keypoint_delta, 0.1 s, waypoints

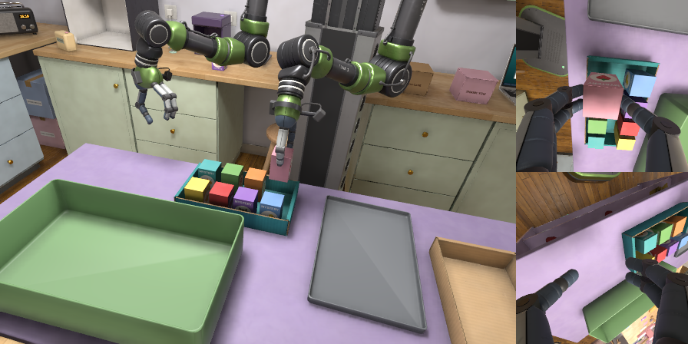R -258 429 876, 28 89 -37, 81 -42 -40, 65, tips 0 -42 141, 12 40 142, -12 40 142. L 86 427 708, 0 100 0, -24 0 -97, 45, tips 0 31 145, 12 -31 147, -12 -31 147. Base. Camera 577, 3 57 82, 100 -6 0

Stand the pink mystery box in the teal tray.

R500500500504498499496502501t500500501i500500500m500500500 L500527500503499514495499487t500491499i500508499m500508499 B500500500
